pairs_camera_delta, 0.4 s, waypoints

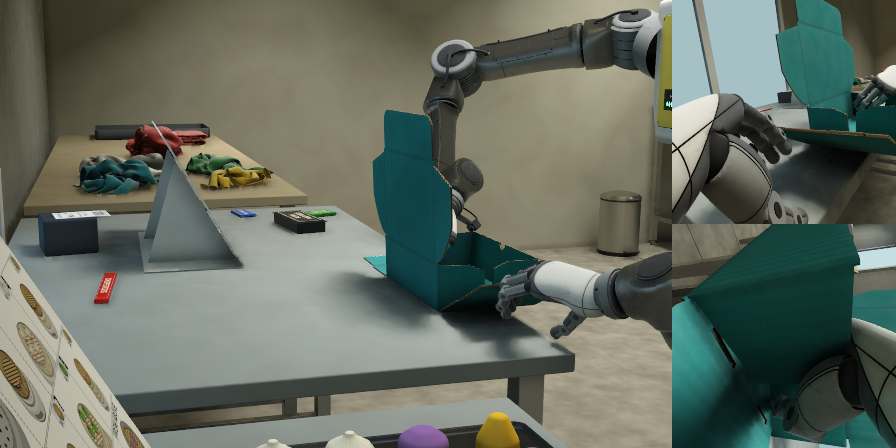R 140 81 1695, -69 72 -8, 20 9 -98, 0, tips 19 49 130, 24 64 134, 7 62 133, -11 63 131. L 291 131 1307, -19 58 79, 81 55 -21, 56, tips 13 -15 134, 25 -87 135, 6 -87 135, -12 -87 131. Base. Camera 1182, 0 -98 -18

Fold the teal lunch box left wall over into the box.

R: position x=-1 y=+11 z=+4 rotation rx=+0.3 ry=-0.3 rz=+0.8 thumb thumb_x=+1 thumb_y=+16 thumb_z=-7 index index_x=-1 index_y=-12 index_z=-4 middle middle_x=+0 middle_y=-2 middle_z=-1 ring ring_x=+0 ring_y=+0 ring_z=+0 | L: position x=-17 y=-57 z=+46 rotation rx=-0.9 ry=+6.2 rz=+9.3 grip=+1 thumb thumb_x=-1 thumb_y=+1 thumb_z=+0 index index_x=+0 index_y=-1 index_z=+0 middle middle_x=+0 middle_y=+0 middle_z=+0 ring ring_x=+0 ring_y=+0 ring_z=+0 | base forward=+0 left=+0 turn_left=+0.0
